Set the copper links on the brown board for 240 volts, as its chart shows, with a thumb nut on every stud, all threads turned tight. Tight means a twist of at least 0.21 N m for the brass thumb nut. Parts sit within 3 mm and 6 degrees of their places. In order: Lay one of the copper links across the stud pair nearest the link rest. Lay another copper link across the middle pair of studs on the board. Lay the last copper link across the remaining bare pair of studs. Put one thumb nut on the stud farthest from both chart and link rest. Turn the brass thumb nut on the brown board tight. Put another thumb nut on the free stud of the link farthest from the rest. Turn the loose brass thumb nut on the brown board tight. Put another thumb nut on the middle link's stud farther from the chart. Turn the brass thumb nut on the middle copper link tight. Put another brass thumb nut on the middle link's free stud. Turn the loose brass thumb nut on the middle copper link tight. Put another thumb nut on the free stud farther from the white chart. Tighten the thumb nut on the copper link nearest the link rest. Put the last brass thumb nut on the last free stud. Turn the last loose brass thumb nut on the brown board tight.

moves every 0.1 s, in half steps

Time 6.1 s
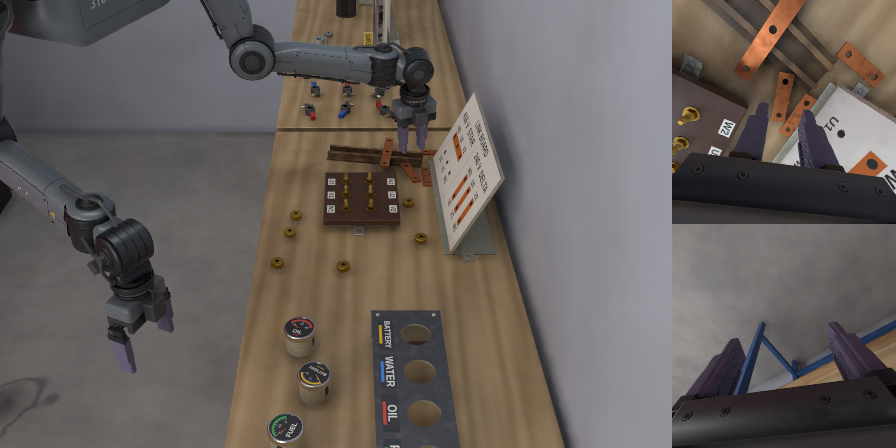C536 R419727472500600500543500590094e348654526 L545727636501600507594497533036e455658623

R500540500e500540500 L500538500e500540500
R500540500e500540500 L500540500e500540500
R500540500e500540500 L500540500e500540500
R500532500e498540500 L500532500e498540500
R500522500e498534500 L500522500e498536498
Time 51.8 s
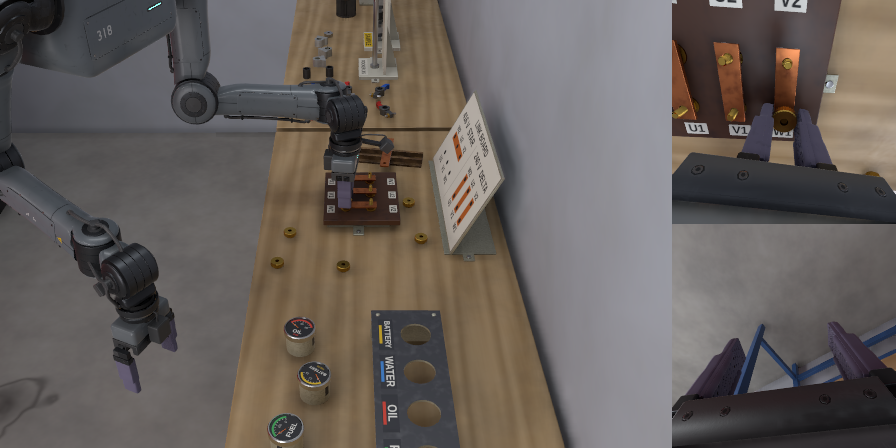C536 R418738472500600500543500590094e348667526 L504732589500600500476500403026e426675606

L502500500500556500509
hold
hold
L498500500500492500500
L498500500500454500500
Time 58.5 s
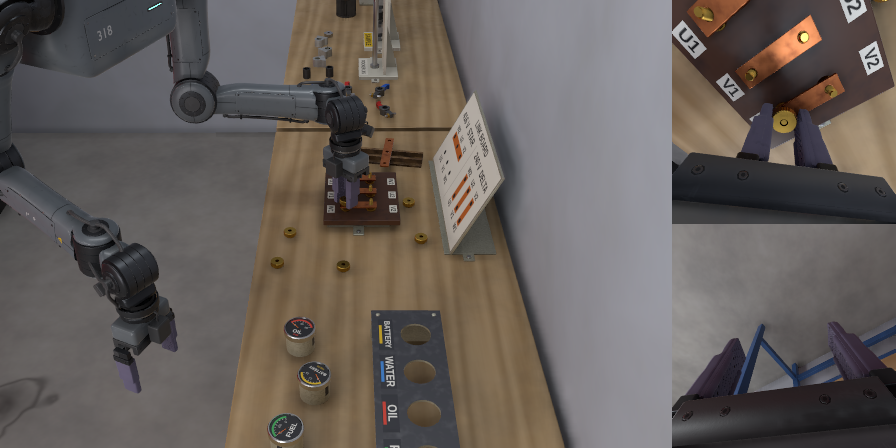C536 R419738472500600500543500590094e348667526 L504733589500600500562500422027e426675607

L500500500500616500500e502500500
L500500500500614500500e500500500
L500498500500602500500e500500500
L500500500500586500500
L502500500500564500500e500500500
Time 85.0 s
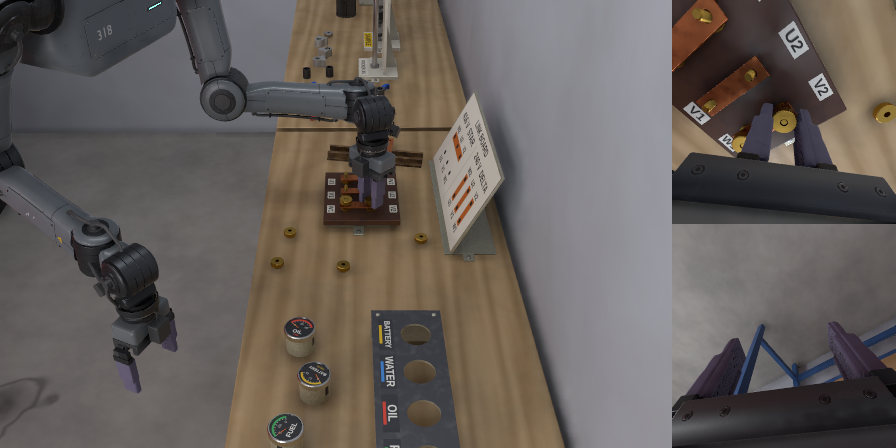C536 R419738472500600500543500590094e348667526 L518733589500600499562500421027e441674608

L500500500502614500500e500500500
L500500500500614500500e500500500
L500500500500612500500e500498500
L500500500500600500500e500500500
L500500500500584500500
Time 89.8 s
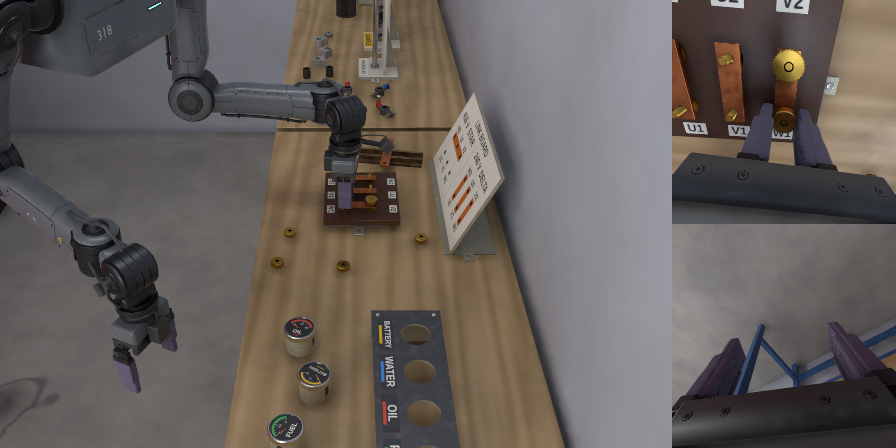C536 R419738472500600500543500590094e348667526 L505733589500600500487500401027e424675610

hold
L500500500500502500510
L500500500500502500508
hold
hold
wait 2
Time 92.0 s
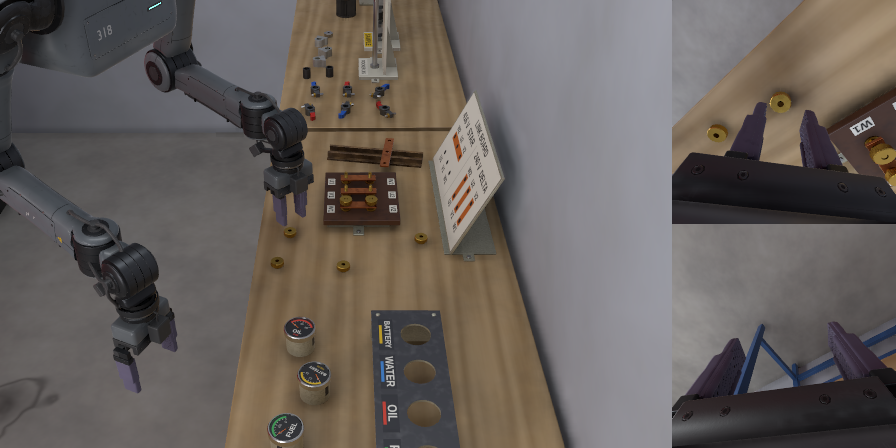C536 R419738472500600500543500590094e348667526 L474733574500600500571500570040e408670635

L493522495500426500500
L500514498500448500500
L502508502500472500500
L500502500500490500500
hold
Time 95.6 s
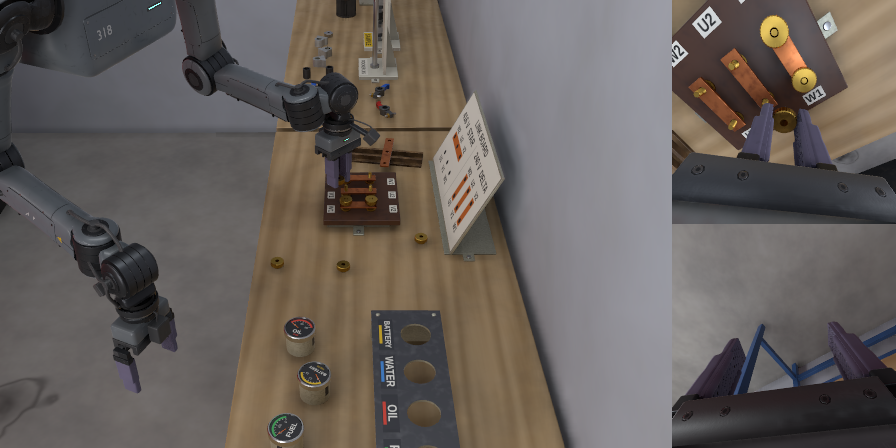C536 R419738472500600500543500590094e348667526 L500725599500600500428500430026e429673636

L528506529500390500500e509504486
L518508517500406500500e505504485
L507510507500428500500
L502510502502456500500
L500506502500480500500
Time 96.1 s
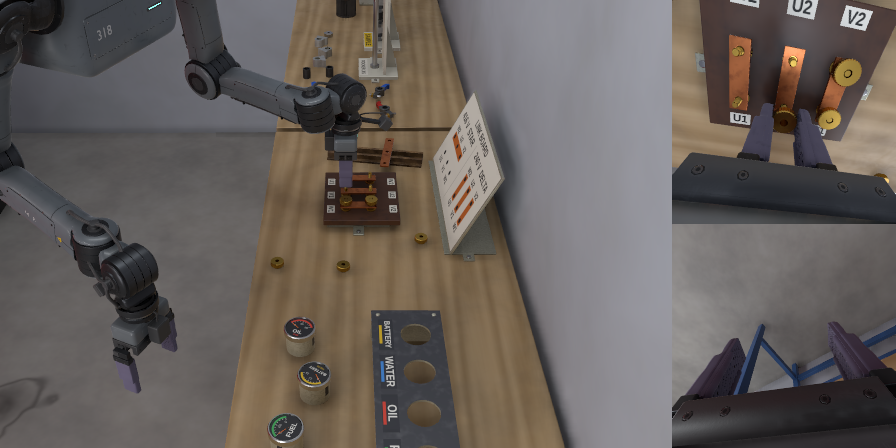C536 R419738472500600500543500590094e348667526 L505728603500600500499500400026e430673633

L500502502500494500500
hold
hold
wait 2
L500502498
L500506498
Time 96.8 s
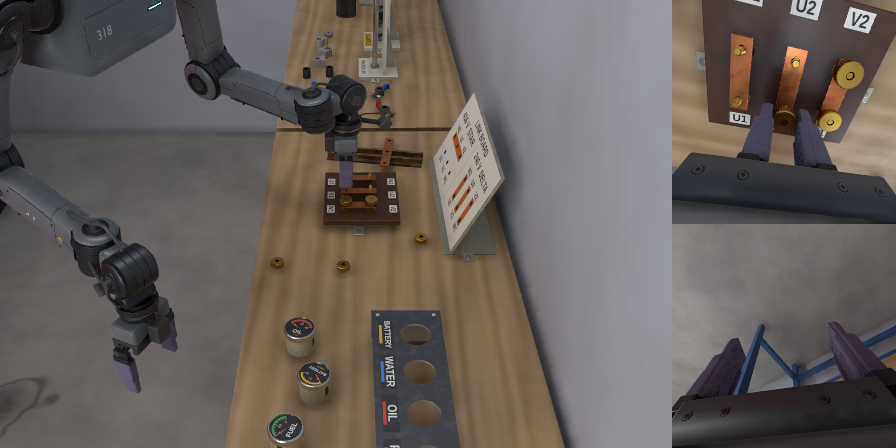C536 R419738472500600500543500590094e348667526 L505728603500600500500500400026e430673632

L500508500
L500510500
L500512500
L500510500
L500510500
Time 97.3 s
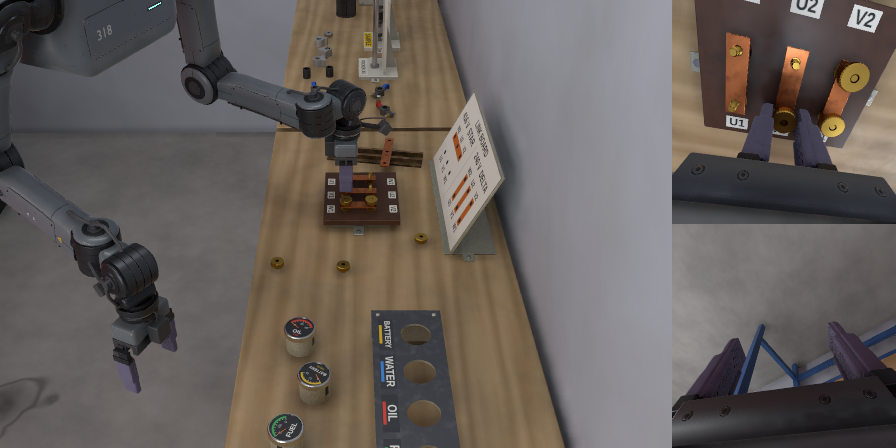C536 R419738472500600500543500590094e348667526 L505731603500600500500500400026e429674628

L500510500
L500510500
L500510500
L500500500
hold
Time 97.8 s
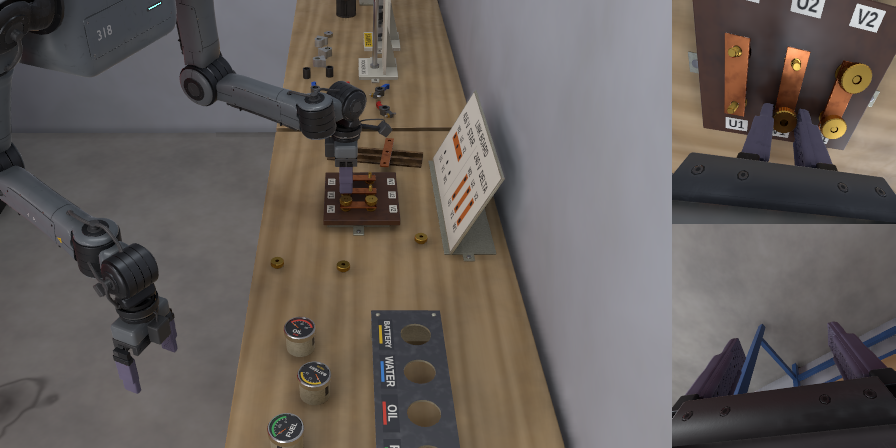C536 R419738472500600500543500590094e348667526 L505732603500600500500500400026e429674627

hold
hold
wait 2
L500500500500546500500
L500502500500594500500
L500502500500614500500
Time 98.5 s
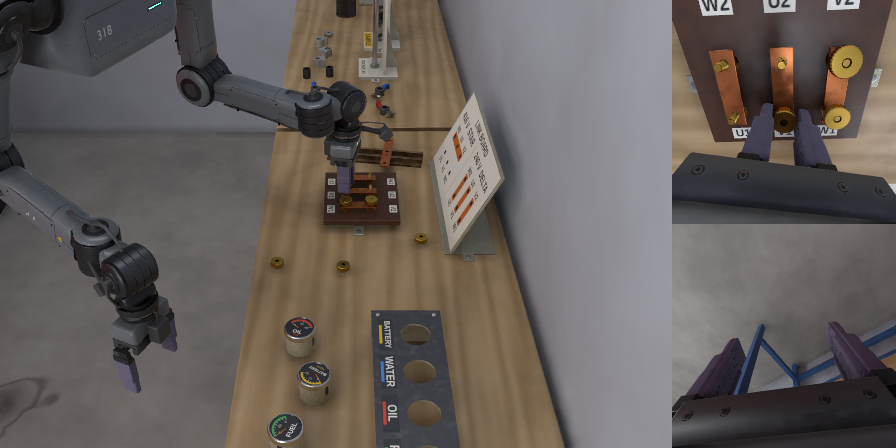C536 R419738472500600500543500590094e348667526 L505732603500600500476500403026e426674626

L500502500500616500500
L500502500500618500500
L500502500500618500500
L500502500500618500500
L500502500500618500500
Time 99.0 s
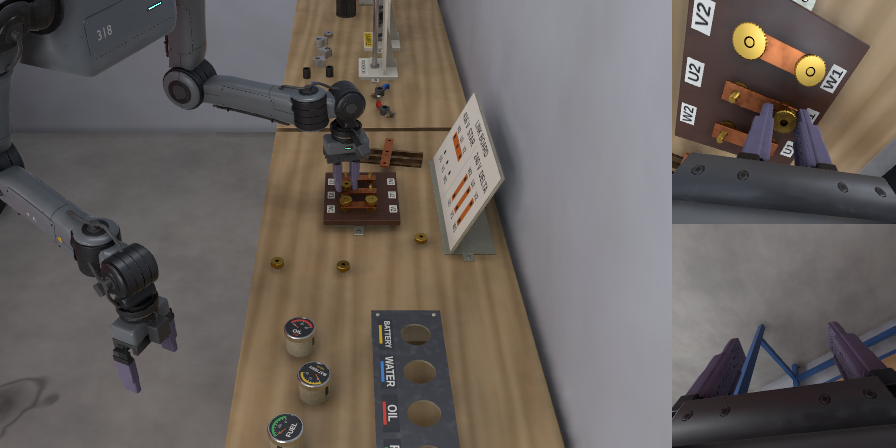C536 R419738472500600500543500590094e348667526 L505732603500600500401500489026e419674623

L500502500500618500500
L500502500500618500500
L500502500500618500500
L500502500500618500500
L500502500500618500500
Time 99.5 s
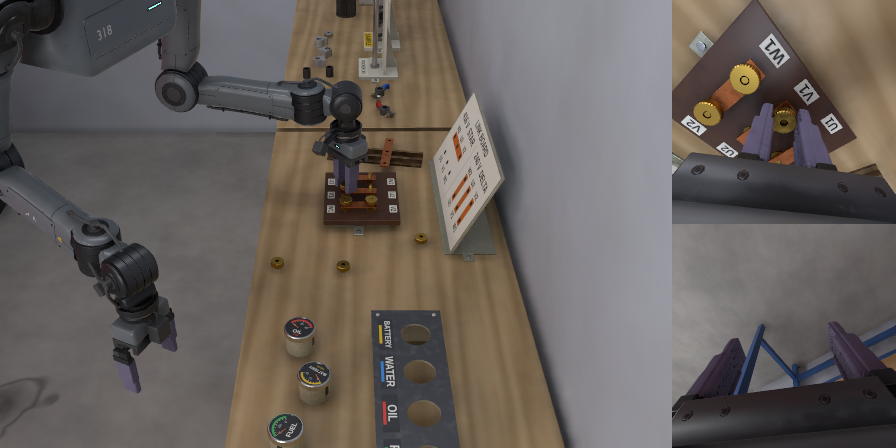C536 R419738472500600500543500590094e348667526 L505732603500600500446500584026e416674619

L500502500500618500500
L500502500500618500500
L500502500500618500500
L500502500500618500500
L500502500500618500500
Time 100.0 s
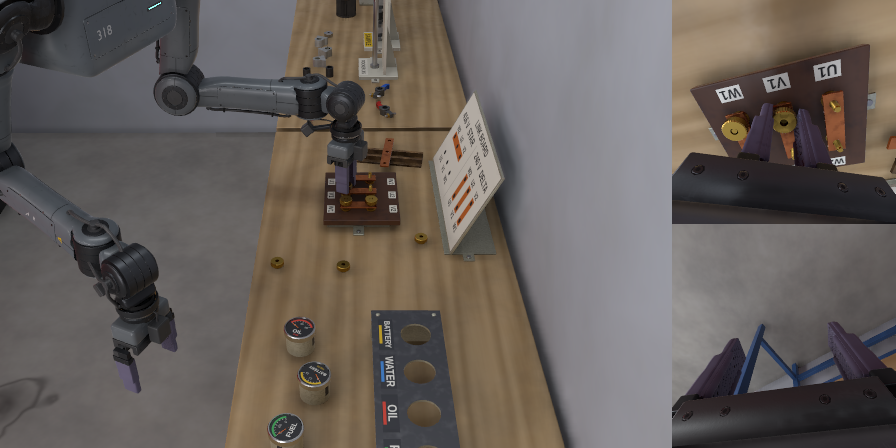C536 R419738472500600500543500590094e348667526 L505732603500600500553500585026e416674615

L500502500500618500500
L500502500500618500500
L500502500500618500500
L500502500500618500500
L500502500500616500500
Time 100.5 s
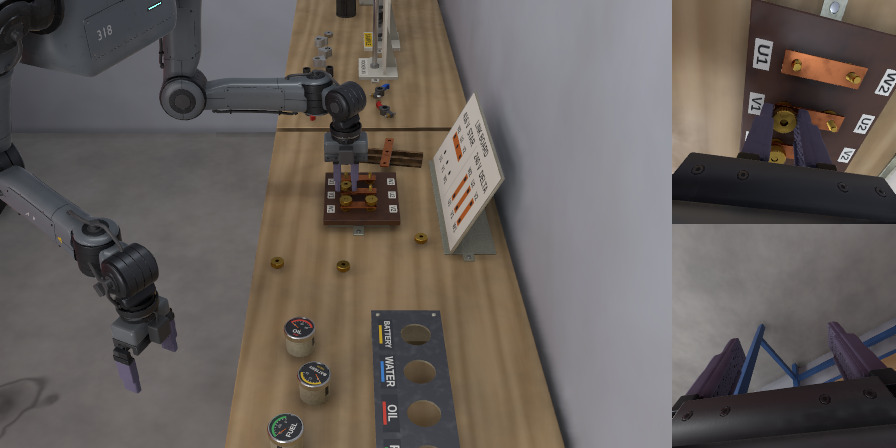C536 R419738472500600500543500590094e348667526 L505732603500600500599500489026e419674610

L500502500500616500500e530500479
L500502500500618500500
L500502500500618500500e518500490
L500502500500618500500e504502499
L500502500500616500500e500502502
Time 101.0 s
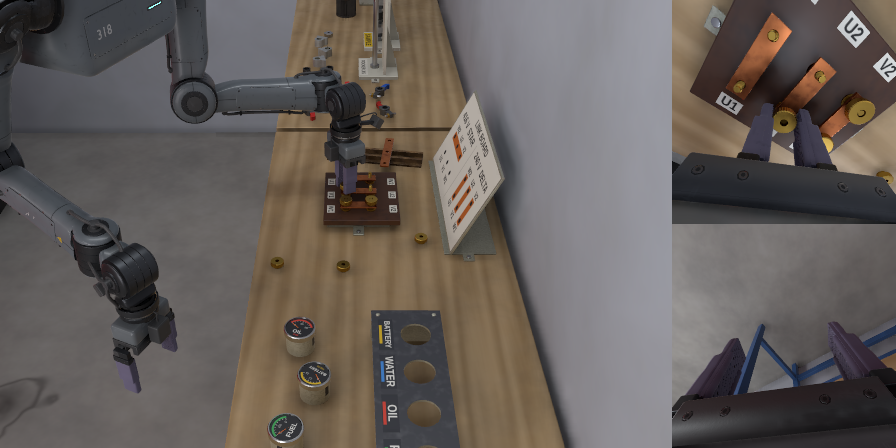C536 R419738472500600500543500590094e348667526 L505732603500600500534500406026e424674606

L500502500500608500500e501502504
L500502500500592500510
L500502500500556500509
hold
L500502500500502500500
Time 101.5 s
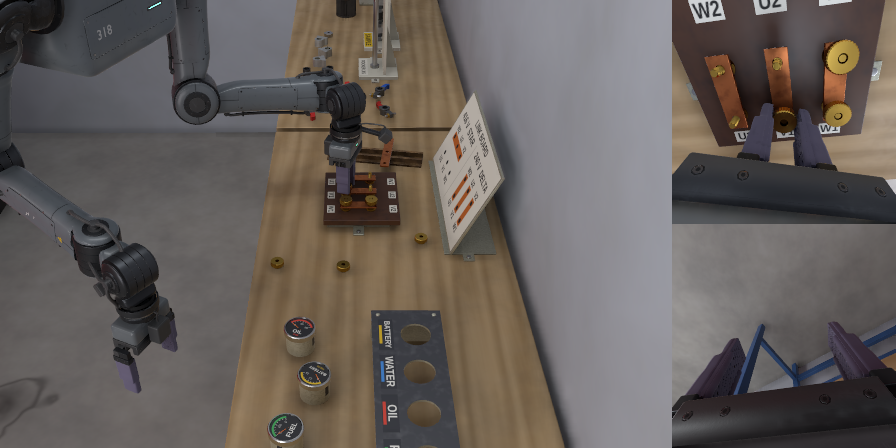C536 R419738472500600500543500590094e348667526 L505732603500600500469500405026e426674604

hold
hold
L502500500500492500500
L500500500500454500500
L500500500500410500500
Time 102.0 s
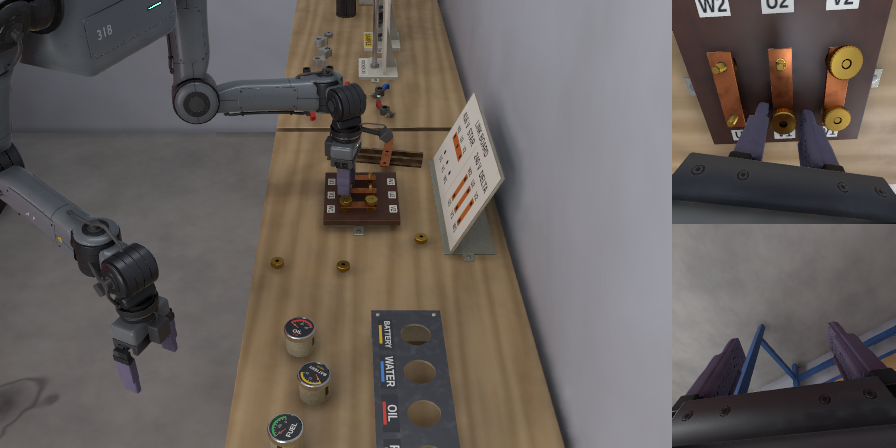C536 R419738472500600500543500590094e348667526 L505732603500600500483500401035e425674606

L500500502500390500500
L500500502500384500500
L500498500500382500500
L500500500500382500500
L500500500502382500500
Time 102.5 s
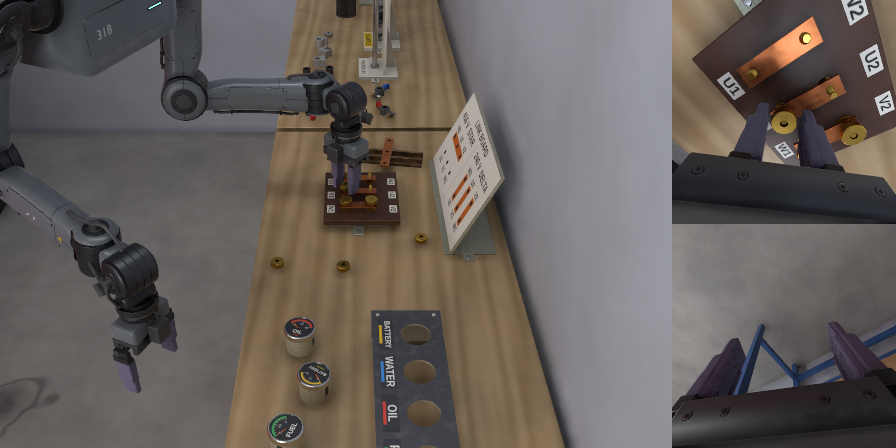C536 R419738472500600500543500590094e348667526 L505732603500600499580500439035e419674610

L500500500502384500500
L500500500500384500500
L500500500500382500500
L500498500500382500500
L500500500500382500500
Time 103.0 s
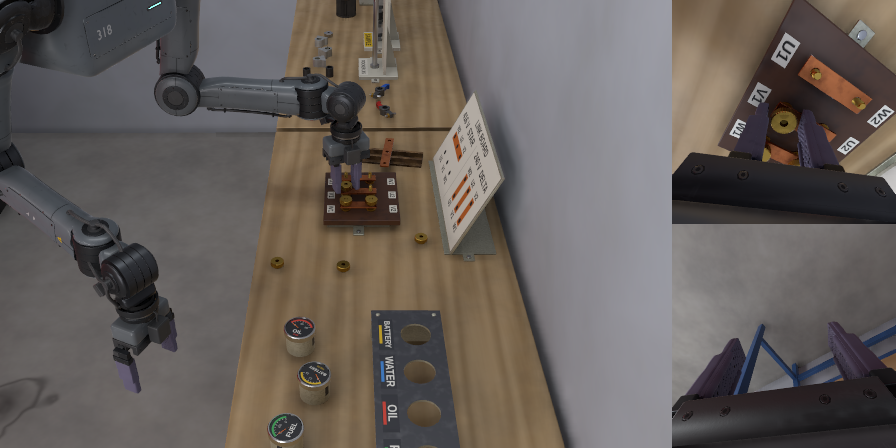C536 R419738472500600500543500590094e348667526 L505732603500600500589500545035e416674615

L500500500500384500500
L500500500500384500500
L500500500500382500500
L500500500502382500500
L500500500500382500500
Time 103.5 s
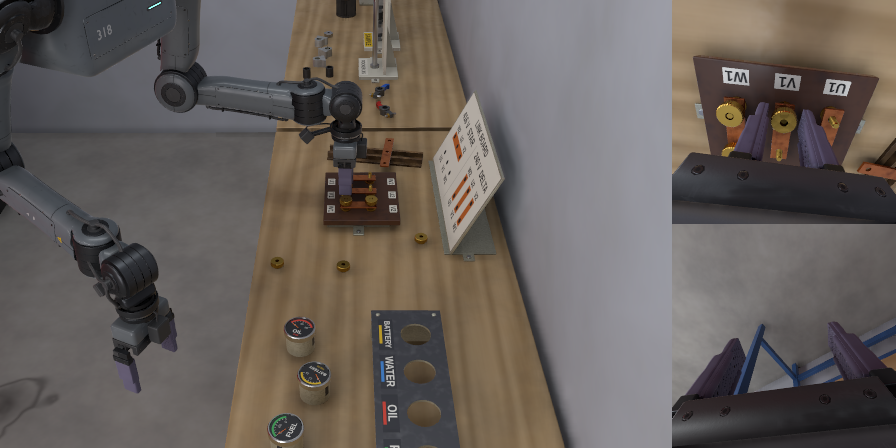C536 R419738472500600500543500590094e348667526 L505732603500600500498500600035e416674619

L500500500500384500500
L500500500500382500500
L500500500500382500500
L500500500500382500500e528502517
L500500500500384500500
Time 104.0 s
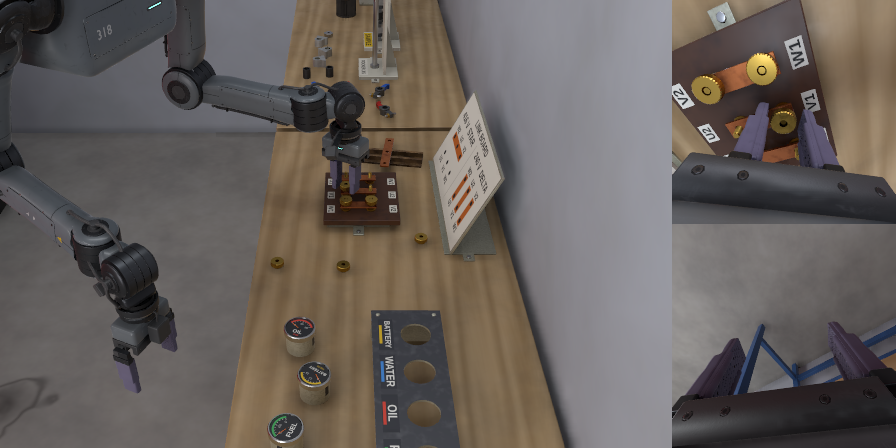C536 R418738472500600500543500590094e348667526 L505732603500600500409500542035e421674623

L502498502500384500500
L500498500500382500500
L500500500500382500500
L500500500500382500500e520500508
L500500500500382500500e507500503
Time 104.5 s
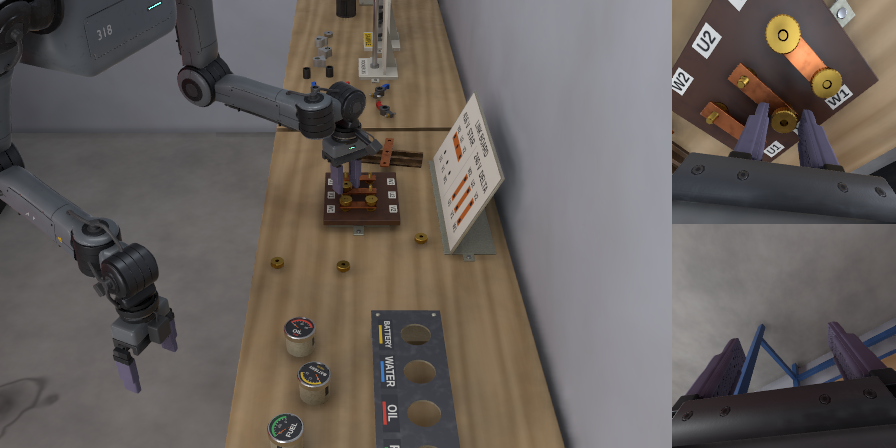C536 R419738472500600500543500590094e348667526 L505732603501600500423500437035e428674626

L500500500500384502500e500500500
L500500500500392500500
L500500500500408500465e504500501
L500500500500446500500
L498500500500480500500
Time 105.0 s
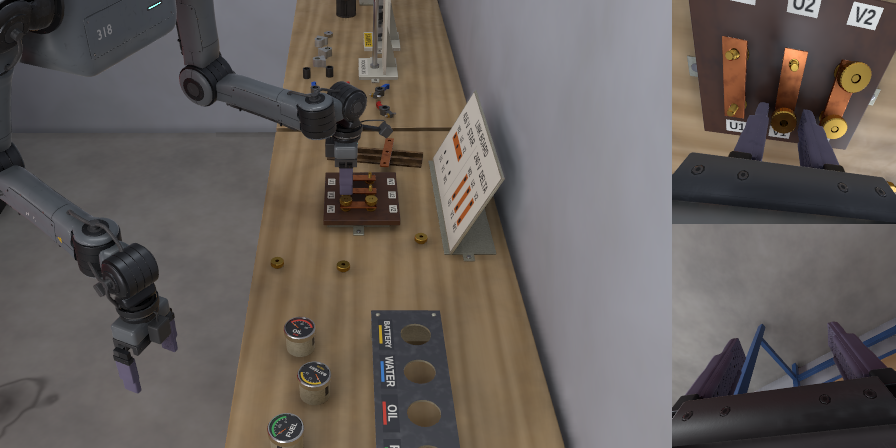C536 R419738472500600500543500590094e348667526 L505732603500600500499500400035e428674626

L500500500
hold
hold
hold
hold
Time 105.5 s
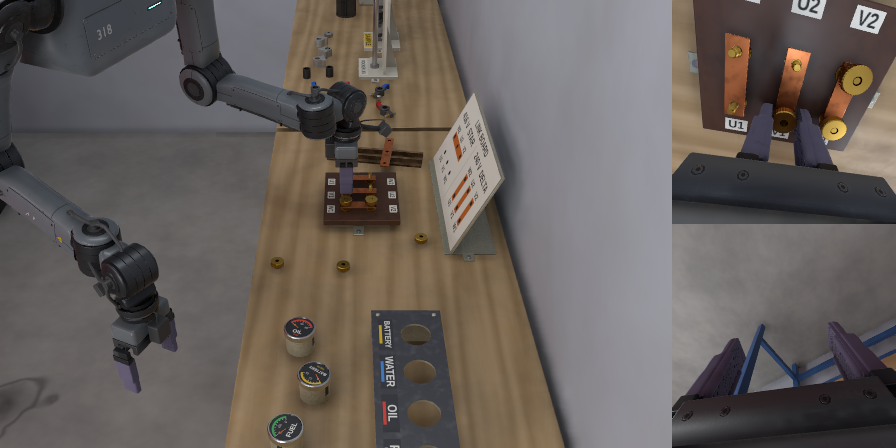C536 R419738472500600500543500590094e348667526 L505732603500600500500500400027e428674626

hold
hold
L500500500500548500500
L500500500500594500500
L500500500500612500500
L500500500500616500500
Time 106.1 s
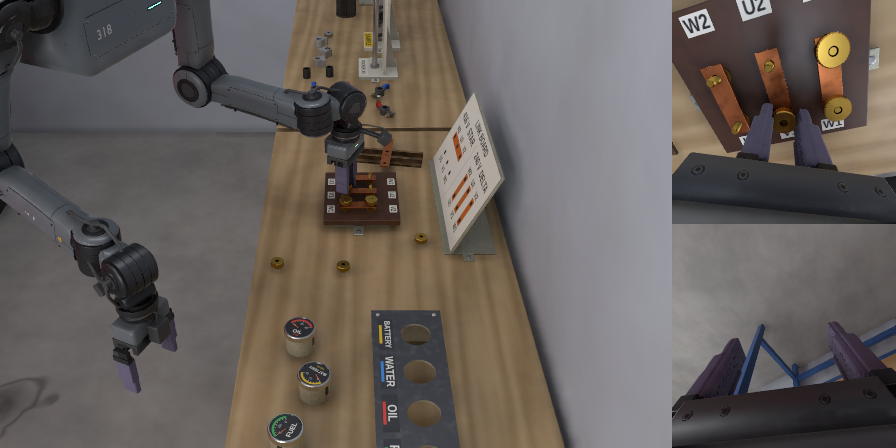C536 R418738472500600500543500590094e348667526 L505732603500600500456500410027e424674625

L500500500500618500500
L500500500500618500500
L500500500500616500500
L500500502500616500500
L500500502500618500500
